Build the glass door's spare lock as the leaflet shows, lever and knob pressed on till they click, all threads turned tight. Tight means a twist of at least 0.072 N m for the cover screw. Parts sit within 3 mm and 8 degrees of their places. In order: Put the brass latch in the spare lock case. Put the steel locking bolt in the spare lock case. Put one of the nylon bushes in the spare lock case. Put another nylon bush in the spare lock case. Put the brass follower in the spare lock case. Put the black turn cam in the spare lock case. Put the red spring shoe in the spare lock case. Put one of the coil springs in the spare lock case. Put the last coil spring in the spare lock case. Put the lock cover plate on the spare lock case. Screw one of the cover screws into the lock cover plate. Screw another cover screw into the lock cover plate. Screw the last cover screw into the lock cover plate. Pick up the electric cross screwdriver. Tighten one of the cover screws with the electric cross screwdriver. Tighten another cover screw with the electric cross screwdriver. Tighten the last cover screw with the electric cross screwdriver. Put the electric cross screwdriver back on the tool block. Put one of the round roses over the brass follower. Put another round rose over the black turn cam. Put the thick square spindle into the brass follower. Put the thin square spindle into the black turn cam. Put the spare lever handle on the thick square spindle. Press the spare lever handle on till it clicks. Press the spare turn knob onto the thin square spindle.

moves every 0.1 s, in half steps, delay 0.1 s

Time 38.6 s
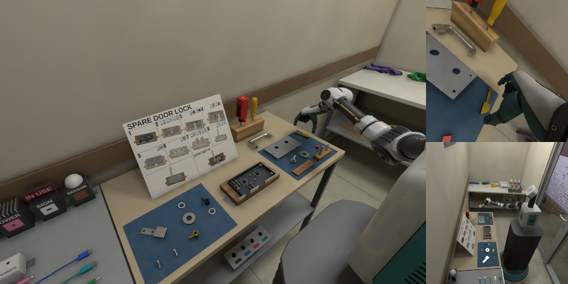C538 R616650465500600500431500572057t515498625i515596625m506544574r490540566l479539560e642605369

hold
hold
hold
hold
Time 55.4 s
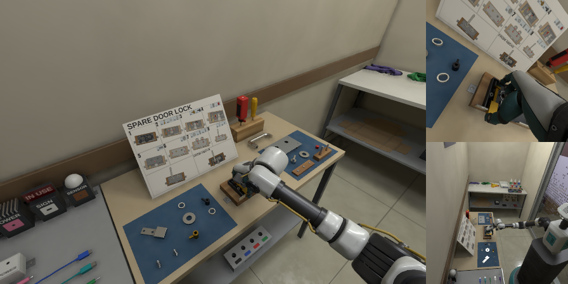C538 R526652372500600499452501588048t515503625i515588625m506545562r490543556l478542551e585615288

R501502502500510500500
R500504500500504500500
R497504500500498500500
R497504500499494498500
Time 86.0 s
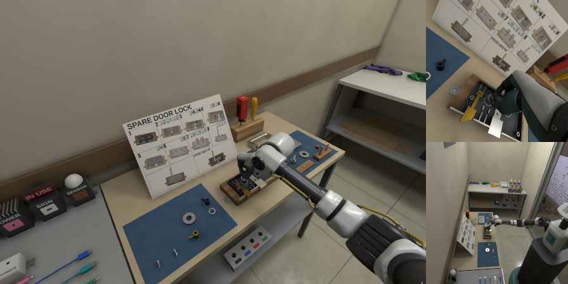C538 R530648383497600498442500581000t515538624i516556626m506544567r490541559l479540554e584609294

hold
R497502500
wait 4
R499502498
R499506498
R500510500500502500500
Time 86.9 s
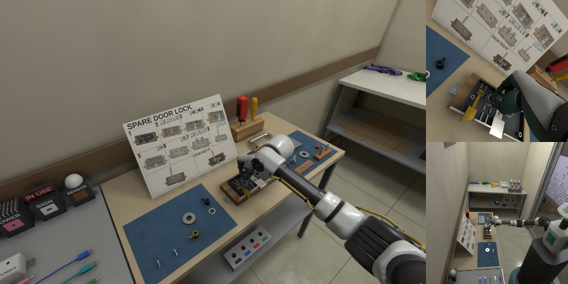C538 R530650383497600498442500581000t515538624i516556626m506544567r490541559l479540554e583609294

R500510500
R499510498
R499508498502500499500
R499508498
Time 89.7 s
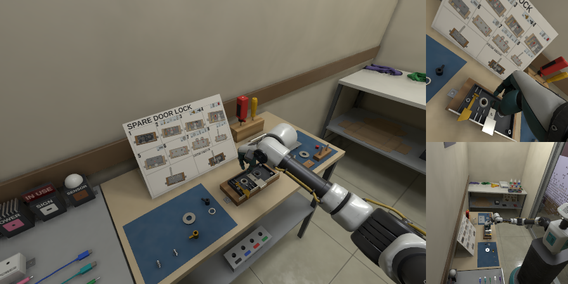C538 R530639383498600499443500582003t515534624i516560626m507543574r490540566l478539560e586605296

hold
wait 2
R472510476500494500500
R446516453500488500500
R430520442502484499500
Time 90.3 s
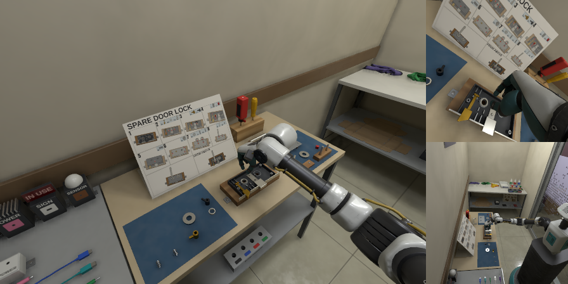C538 R529640382498600499442500581003t515533624i516560626m507543574r490540566l478539560e586606296

R430520442502484499500
R432522441500484497500
R432520441499484498500
R432518441500484500500
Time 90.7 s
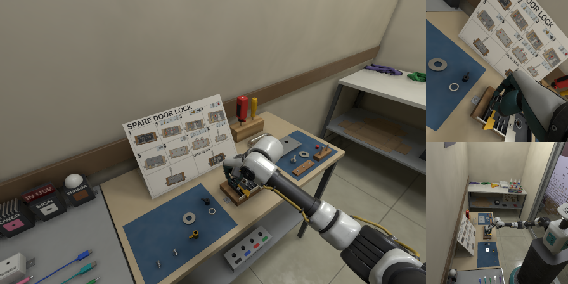C538 R515644370499600500433500574003t515533624i516560626m507543574r490540566l478539560e580614290

R434520444500486500500
R442518451502488499500
R452514461500490497500
R467510472499492498500
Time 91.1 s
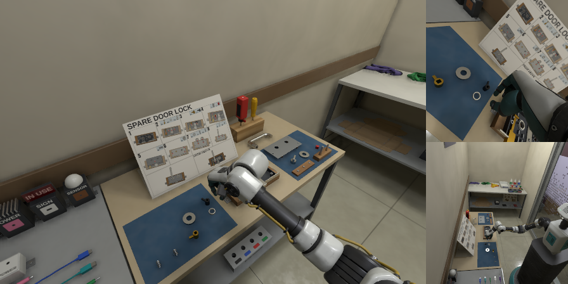C538 R503647358499600500426500567003t515533624i516560626m507543574r490540566l478539560e570622284

R477508482500494500500
R487504489
hold
hold
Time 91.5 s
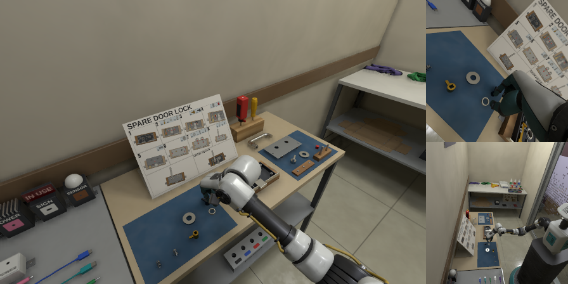C538 R498649354500600500423500564003t515533624i516560626m507543574r490540566l478539560e566625281

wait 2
R498514501
R499526498
R499534498
R499532498
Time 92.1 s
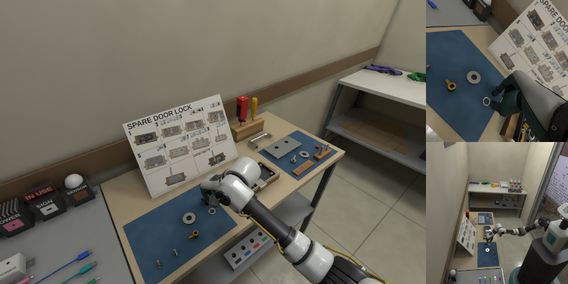C538 R498651354500600500423500564003t515533624i516560626m507543574r490540566l478539560e566625281

R498526501
R499522498
R499520498
R499518498
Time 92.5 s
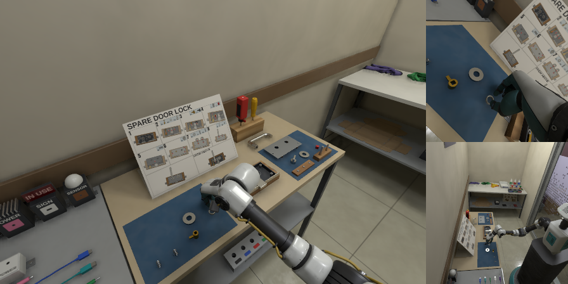C538 R498656354500600500423500564003t515533624i516560626m507543574r490540566l478539560e566626279

R497514500
R497510500
R497508500
R499508498
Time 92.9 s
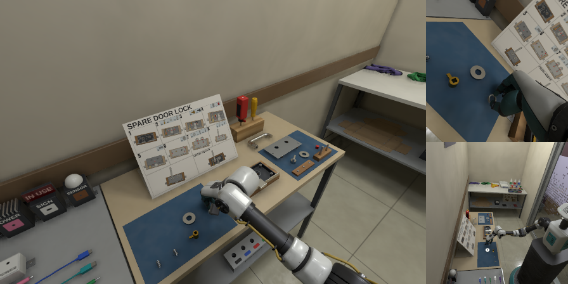C538 R498659354500600500423500564003t515533624i516560626m507543574r490540566l478539560e565627278

R499506498
hold
R499504498499500498500
hold
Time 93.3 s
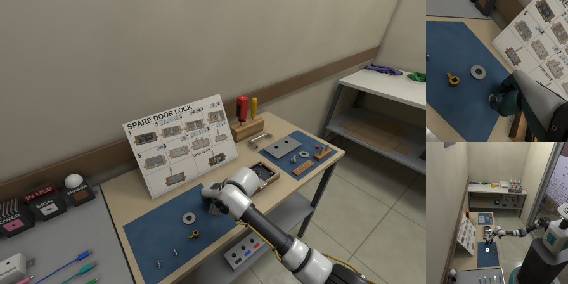C538 R498659354500600500423500564003t515533624i516560626m507543574r490540566l478539560e565627278

hold
Rt500505500i500495500
hold
Ri501494500
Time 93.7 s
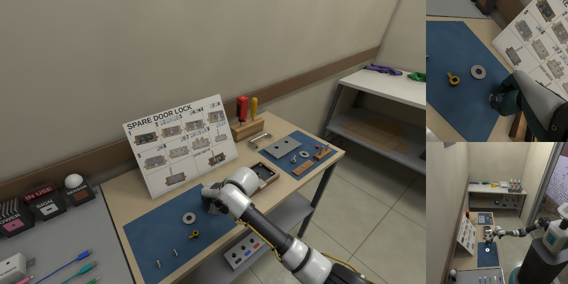C538 R498659354500600500423500564001t515535624i516559626m507543574r490540566l478539560e565627278

R498504501t500504500i501494500
Rt501501500i501496499
R499504498t501506498i501493497m500500499r500500499l501500499
Rt501510496i502490495m500500497r500500497l501500497
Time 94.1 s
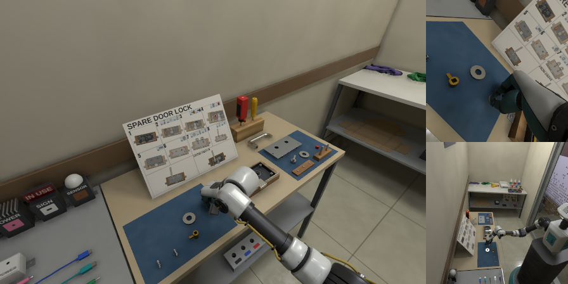C538 R498659354500600500423500564000t515537625i516556626m507543574r490540566l479539560e565627278

Rt501512496i502488495
Rm500500497r500500497l501500497
Rm500500497r500500497l501500497
Rm500500497
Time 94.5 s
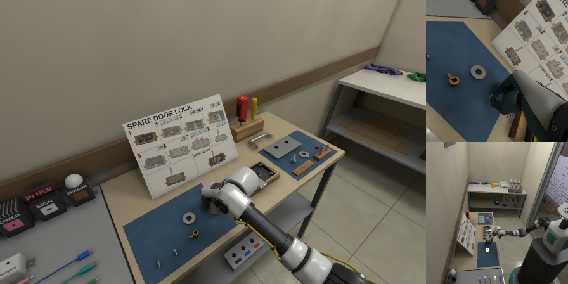C538 R498659354500600500423500564000t515537625i516556626m507543570r490540562l479539556e565627278

Rm500500497r500500497l500500498
Rm500500497r500501497l500500498
R497500500
R499496498m500500497r500501498l500501498
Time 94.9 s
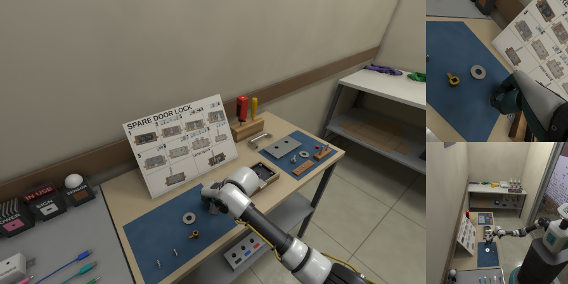C538 R498659354500600499423500564000t515537625i516556626m507544567r490540559l479539553e565627278

R497490500t501510496i501489496m500500497r500501498
R500480500t501506498i501493498m500501498
R498468501t501505498i501494498m500501500r499501500l500501500
R505444506m500500502r499501501l500501501
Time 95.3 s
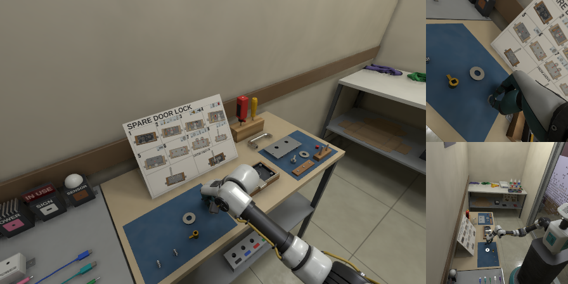C538 R498655354500600500423500564000t514536624i516555626m507544564r490542557l479540552e565626279

R515428514500502500500r500500502
R543444535500508500500l500500501
R566476553498512501500
R580498565498514501500
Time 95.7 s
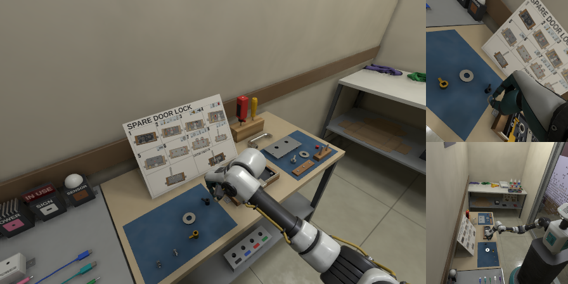C538 R504645359500600500425500567000t515536624i516555625m507544566r490542559l478541553e570622285

R584502570498514501500
R582502569498512501500
R581502567500512500500
R583502566501514502500t501507498m500500501l501500501
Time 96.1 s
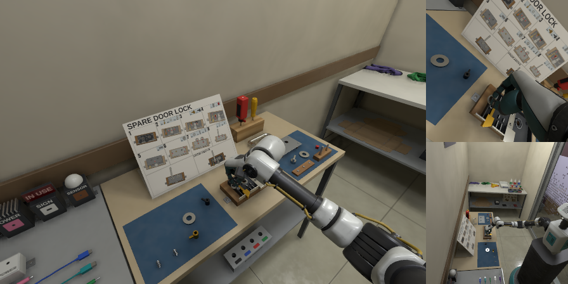C538 R520644373499600498432501573000t515536624i516555625m507544566r490542559l478541553e582612292

R584502567501514502500t501506498
R584500567500514500500t501507498
R577502565500514500500t501508498i501493498
R557510547500510500500t501509497i501492497m500501498r499501499l500500499
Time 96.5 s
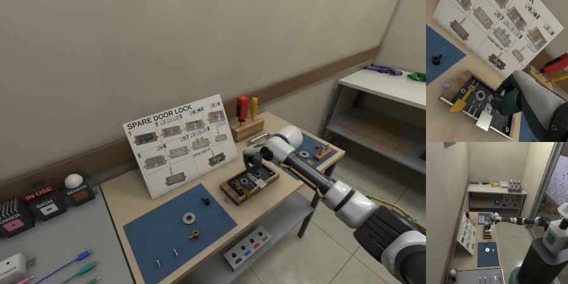C538 R537644388498600498439500579000t515536624i516555625m507544567r490542559l479541554e587604297

R538522532500506500500t501510497i501491497r499501498l500501498
R517526513t502511497i502489496m500500497
R504524502t501507498i501493498m500500498r500501498
R499514498t501506498i501495498m499500500r501500500
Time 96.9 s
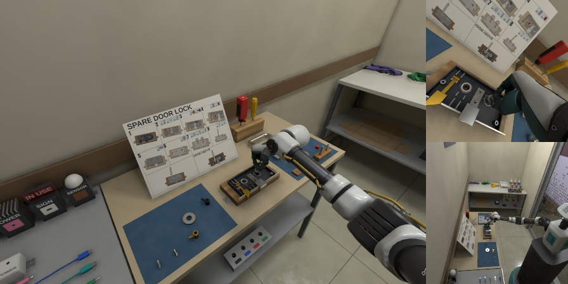C538 R545648394497600498442500582000t515536624i516555626m507545564r490542557l478542552e584602299

Rm500500502r500499501l500499501
R497502500r500499502
Rt501506499m500499502
hold
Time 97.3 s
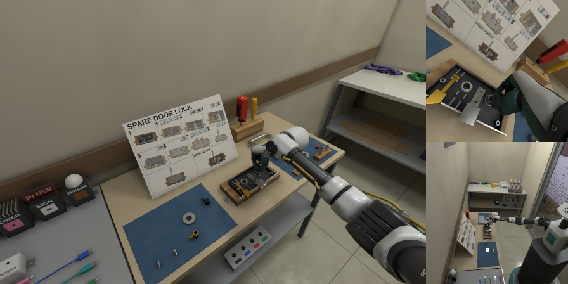C538 R544650394497600498442500582000t515536624i516556625m507545566r490542558l478541553e584602299

hold
hold
hold
R498504497502500499500
R498508497502500496500
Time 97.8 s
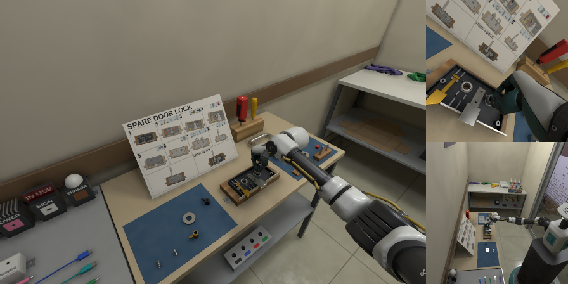C538 R544650394497600498442500582000t515536625i516556625m506544567r490542559l478541553e584602299

R498512497504500495500
R499510498
R499510498500500497500
R499508498
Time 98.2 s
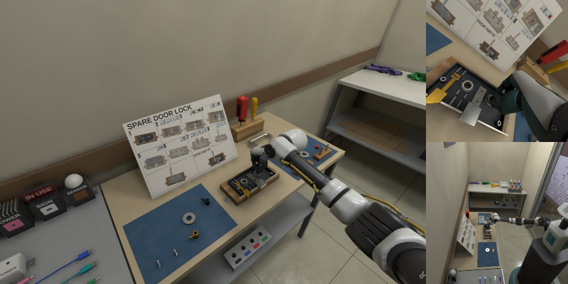C538 R544651394500600500442500582000t515536625i516556625m506544567r490542559l478541553e583604298

R496508498
R498508497
hold
hold
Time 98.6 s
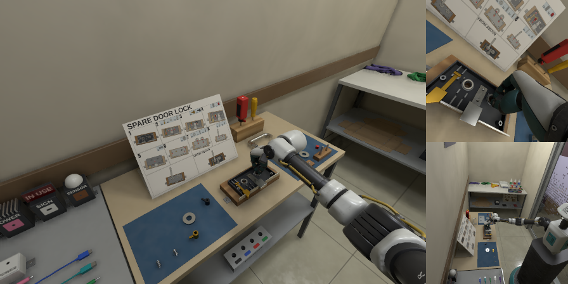C538 R544652394500600500442501582000t515537625i516556625m506544567r490542559l478541553e583604298

Rt501506498i501493498l501500501
Rt501507497i501492497m500501499l501500500
Rt501508497i501491497m500501498r500501499l501500499
Ri501492497m500500499r500500499l500500499
Rt501503499i500497499m500499503r500500502l500500502
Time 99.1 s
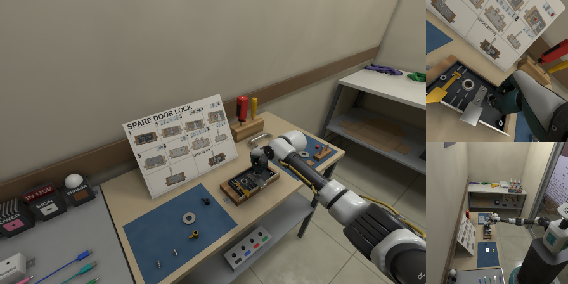C538 R544652394500600500442500582000t514537624i516556625m506545565r490542558l479541553e583604298

Rt501498500i500503500m500500505r500499504l501499506
Rt501496500i500504500m500501505l500499505
R497502500i500505500m500501504l500499504
Ri499505500r500500502
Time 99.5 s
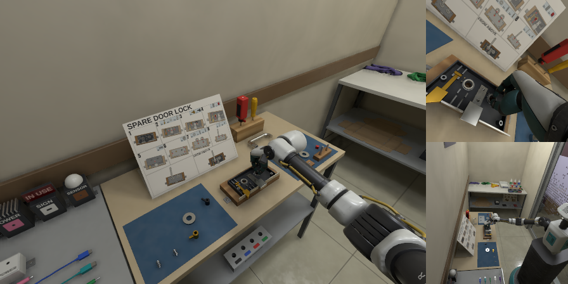C538 R544653393500600500442501582001t515535624i516558625m506545570r490541562l479540558e583604298

R497498500m500500502
R499492498i499501500r500500502
R499488498i500499500m500499501r500500502
R499486498m500499501
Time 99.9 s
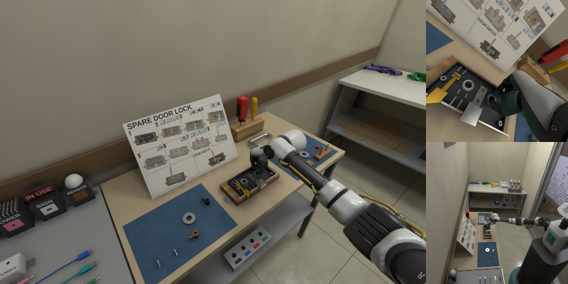C538 R544652394500600500442501582005t515533624i515561625m506545573r490541564l478539559e583604298

R499484498r500499501
R499476498r500499501
R499468498m500500501
R500460497
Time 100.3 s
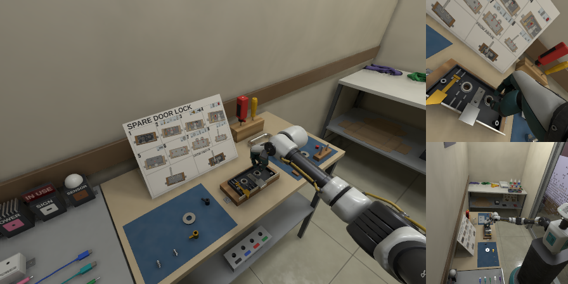C538 R544647394500600500442501582004t515533624i516560625m506544574r490540566l478539559e584603299

R499462498
R499468498
R497480500
R499492498
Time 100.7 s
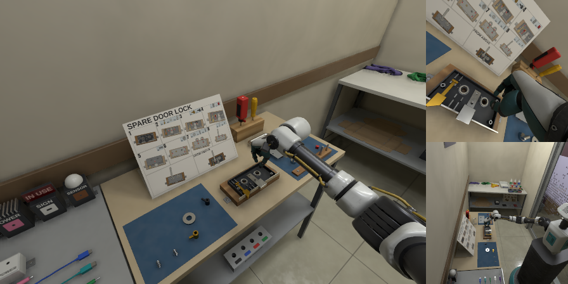C538 R544640393500600500442501582004t515533624i516560625m507544574r490540566l478539559e587599300

hold
R499500498
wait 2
R468506469502504499500t500492500i499508500
R437510437
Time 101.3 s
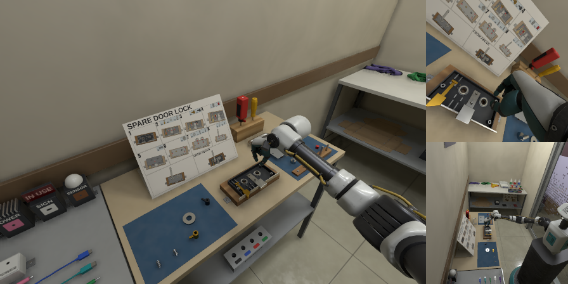C538 R544639393500600499442501582004t515533624i516560625m507544574r490540566l478539559e587599300

R418512419500506500500
R419510420
R419514423498506501500
R419514423500506500500
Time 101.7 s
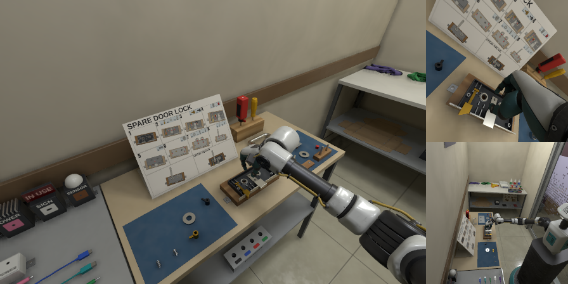C538 R529641378501600500445500584016t515525624i515568625m507544575r490540566l478539559e588609292

R420512422500506500500
R420512422500506500500
R420512422
R420512425500504500500
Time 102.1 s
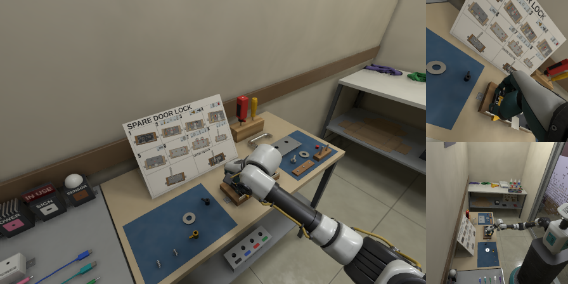C538 R515643363500600501449500586016t515525624i515568625m507544575r490540566l478539559e580619286

R420512425500506500500
R420512425500506500500
R422512424500506500500
R423512425
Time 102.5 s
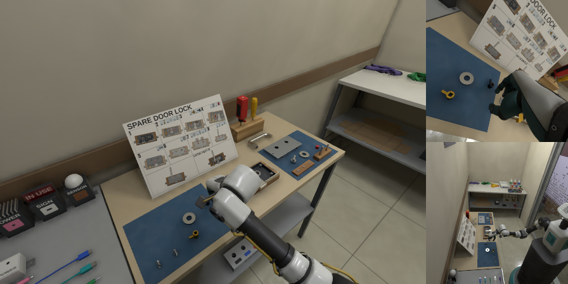C538 R500645348500600501452499588016t515525624i515568625m507544575r490540566l478539559e561630272

R435510438500504500500
R452510455
R470508470499502498500
R480506480
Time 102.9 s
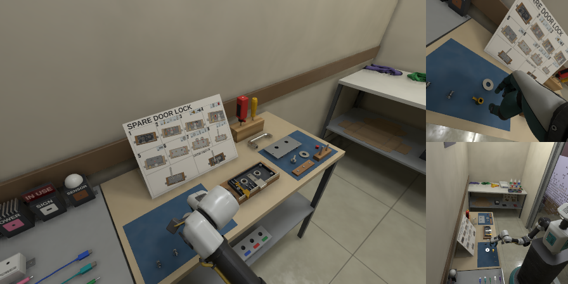C538 R487647335500600501455499589016t515525624i515568625m507544575r490540566l478539559e544635258

R487504489
hold
hold
hold
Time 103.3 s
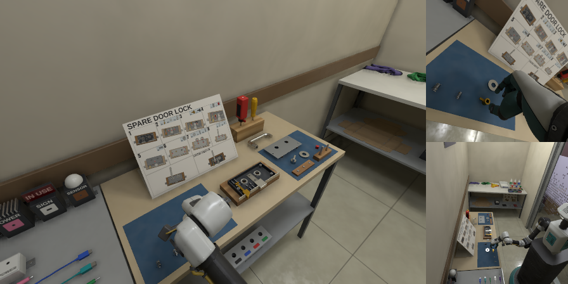C538 R485648332500600501455500589016t515525624i515568625m507544575r490540566l478539559e540635255

hold
R499512498
R499524498
R500532497498498501500
R500530497
